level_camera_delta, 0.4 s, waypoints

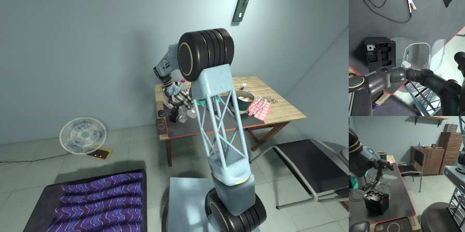R 37 599 642, 42 88 -21, 79 -47 -40, 0, tips 0 -12 158, 30 94 176, 0 6 160, -30 95 176. Base. Head 2 48. Camera 1495, 0 74 67, 100 0 0

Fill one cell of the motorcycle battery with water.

R493490503t500504498i500501500m500493496 B500500500 E500500
